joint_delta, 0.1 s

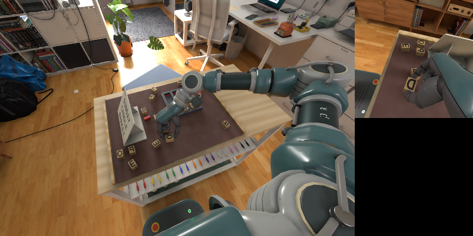R joints 84 61 -100 113 123 -56 -34, 373 -94 72, -41 8 -91, 20 98 0, 14, tips 15 26 124, 15 66 125, 6 44 67, -10 40 60, -21 40 55. Torso joints 579. Base. Camera 121 -31 550, 55 -21 -81, -36 -93 0

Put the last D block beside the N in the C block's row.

R513573484537428613673486t501513497i502487496m500500497r500501497l500501498 B500500500
